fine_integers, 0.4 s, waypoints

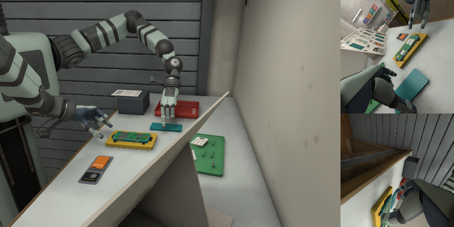R 330 85 40, 74 21 -64, -28 96 0, 40, tips 12 3 104, 13 75 105, 5 36 63, -8 34 56. L 469 250 33, 0 -1 -100, -28 96 -1, 54, tips 13 5 105, 13 -87 105, 5 -36 62, -8 -34 56. Base. Camera 773 -390 376, -37 83 -41, 91 41 1
32996,8508,4043,-3180,22474,1454,4008,1228,323,10448,1274,7533,10520,504,3647,6267,-838,3383,5597,46940,25035,3337,-4508,31081,-154,5412,1278,511,10467,1262,-8688,10451,519,-3635,6211,-826,-3396,5574,0,0,0

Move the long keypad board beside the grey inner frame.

32985,8507,4048,-3181,22475,1451,3952,1235,351,10450,1284,7510,10512,502,3649,6278,-837,3385,5626,46696,24277,3543,-4507,31080,-153,6049,1282,1077,10374,1268,-8867,10470,520,-3636,6223,-824,-3396,5584,-19,-15,-1
